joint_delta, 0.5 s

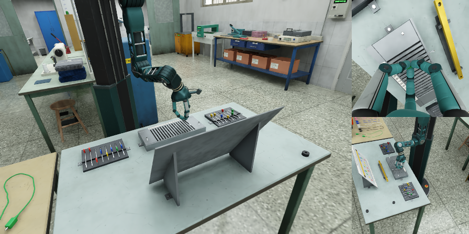R joints 37 -8 109 39 -102 76, 340 -112 907, 16 -11 -98, -33 -94 5, 3, tips 0 -9 152, 9 5 152, -10 6 152. Torso joints 828. Base. Camera 568 -937 1375, -28 83 -48, 96 28 -6

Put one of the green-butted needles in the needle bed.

R493547416499440510497t499504498i500498499m506494497 B500500500
